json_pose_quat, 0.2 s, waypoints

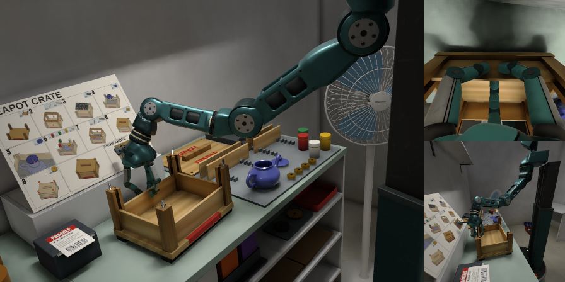R 463 436 84, -8 -2 -100, -15 -99 3, 19, tips 0 -18 152, 15 9 152, -16 9 152. Base. Camera -505 752 619, 81 -46 -37, -53 -84 -11
{"arm": {"position": [0.463, 0.436, 0.084], "rotation": [0.013, 0.996, -0.075, -0.037], "gripper": 0.019, "thumb": [0.000, -0.018, 0.152], "index": [0.015, 0.009, 0.152], "middle": [-0.016, 0.009, 0.152]}, "base": [0.000, 0.000, 0.000]}

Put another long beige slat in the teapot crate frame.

{"arm": {"rotation": [0.011, 0.997, -0.073, -0.038], "gripper": 0.026, "thumb": [0.000, -0.021, 0.152], "index": [0.018, 0.011, 0.152], "middle": [-0.018, 0.010, 0.153]}}
